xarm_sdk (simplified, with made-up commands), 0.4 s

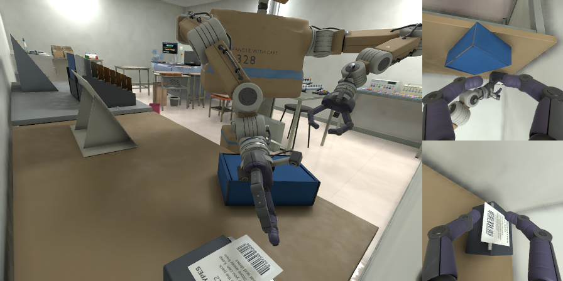R 693 -169 106, 92 -10 -38, 28 -50 82, 37, tips 0 -27 146, 0 27 147. L 377 125 162, 42 -57 -70, 74 67 -10, 26, tips 0 22 130, 0 -21 131. Base. Camera 928 -316 352, -91 16 -38, 14 99 8
right.set_servo_cartesian([692.9, -168.9, 105.8, 114.7, -25.9, 72.5])
right.set_gripper_position(251)
right.move_thumb(0.0, -27.2, 145.8)
right.move_index(0.0, 26.6, 146.8)
left.set_servo_cartesian([376.5, 124.8, 162.3, -171.7, 45.0, 138.0])
left.set_gripper_position(175)
left.move_thumb(0.0, 21.7, 129.9)
left.move_index(0.0, -20.9, 130.6)
base.move(0.0, 0.0, 0.0)

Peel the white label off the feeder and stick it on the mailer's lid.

right.set_servo_cartesian([696.7, -173.4, 99.5, 114.1, -25.8, 72.2])
right.set_gripper_position(216)
right.move_thumb(0.0, -23.2, 145.8)
right.move_index(0.0, 21.6, 146.8)
left.set_servo_cartesian([376.6, 125.0, 162.3, -171.9, 45.0, 137.9])
left.set_gripper_position(180)
left.move_thumb(0.0, 21.6, 129.9)
left.move_index(0.0, -21.1, 130.7)
